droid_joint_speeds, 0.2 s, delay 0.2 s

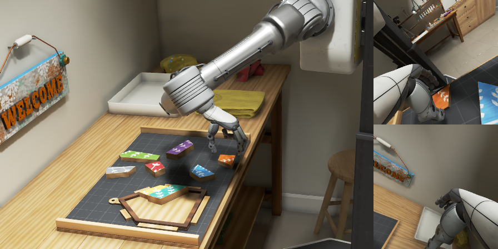R joints 110 36 -68 88 -102 92 -105, 587 62 500, 0 0 -100, 100 0 0, 104, tips 9 -10 133, 25 112 135, 7 113 135, -11 113 131. L joints 38 66 -70 111 -83 83 63, 307 270 56, -1 0 -100, 96 26 0, 60, tips 12 -13 134, 26 -89 135, 7 -89 136, -11 -44 71. Torso joints 794. Camera -434 1804 890, 46 -80 -40, -88 -47 -6

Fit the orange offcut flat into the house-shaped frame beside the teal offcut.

[0.00, 0.00, 0.00, 0.00, 0.00, 0.00, 0.00, 0.00, 0.000, 0.000, 0.000, 0.000, 0.000, 0.000, 0.000, 0.000, 0.000, 0.000, 0.000, 0.000, -0.04, -0.04, -0.02, -0.07, -0.05, -0.03, -0.04, 0.42, 0.000, 0.000, 0.000, 0.000, 0.000, 0.000, 0.000, 0.000, 0.000, 0.000, 0.000, 0.000, 0.000]
